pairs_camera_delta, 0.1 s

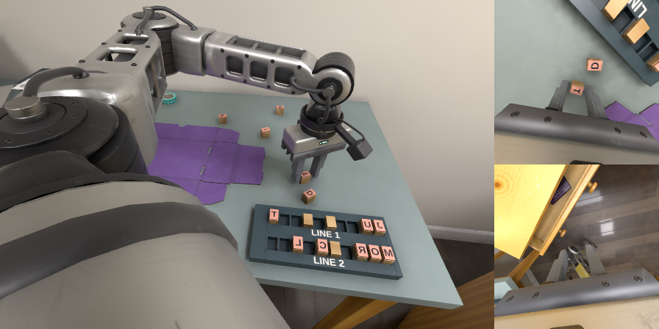R 403 367 23, 0 70 71, -12 71 -69, 34. L 124 20 484, 0 70 72, -94 23 -23, 34. Base. Head 54 46. Camera 385, 0 -70 -72

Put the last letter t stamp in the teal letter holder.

L: position x=+0 y=+0 z=+0 grip=-34 | base forward=+0 left=+0 turn_left=+0.0
